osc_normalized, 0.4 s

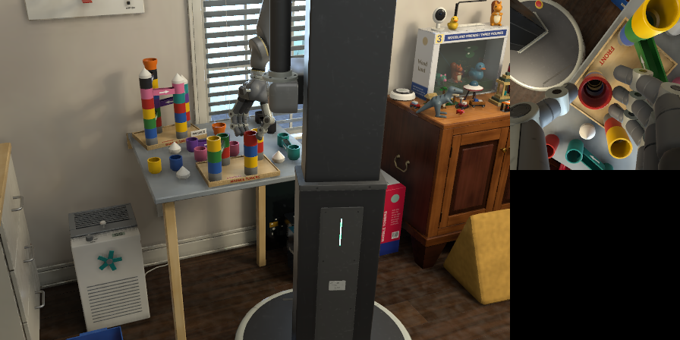R 320 227 887, -22 16 -96, 59 81 0, 47, tips 0 -36 176, 30 32 178, 0 35 179, -30 32 178. Base. Camera -1356 247 1526, 91 -2 -42, -2 -100 -1

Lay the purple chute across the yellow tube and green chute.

[0.236, 0.146, 0.203, -0.030, -0.037, -0.094, 0.46, 0.000, 0.038, -0.006, 0.000, -0.016, 0.000, 0.000, -0.031, -0.006, 0.000, -0.016, 0.000, 0.000, 0.000, 0.000]
